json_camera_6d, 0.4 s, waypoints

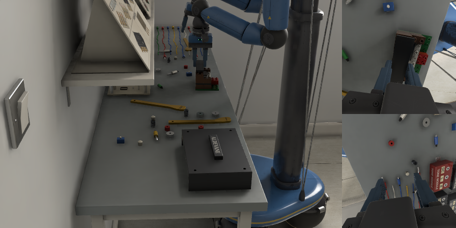R 89 -381 2160, -24 87 42, -97 -20 -15, 60. L 119 -209 1941, 0 91 42, 100 2 -4, 31. Base. Camera 1505, -1 -91 -42
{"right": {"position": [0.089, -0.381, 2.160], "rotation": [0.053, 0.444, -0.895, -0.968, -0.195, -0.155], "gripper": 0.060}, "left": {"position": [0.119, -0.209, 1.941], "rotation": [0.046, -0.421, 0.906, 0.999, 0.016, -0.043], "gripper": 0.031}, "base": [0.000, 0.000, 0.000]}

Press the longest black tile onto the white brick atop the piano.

{"right": {"position": [0.089, -0.381, 2.161], "rotation": [0.053, 0.443, -0.895, -0.968, -0.195, -0.154], "gripper": 0.060}, "left": {"position": [0.118, -0.202, 1.944], "rotation": [0.046, -0.420, 0.906, 0.999, 0.016, -0.043], "gripper": 0.020}, "base": [0.000, 0.000, 0.000]}
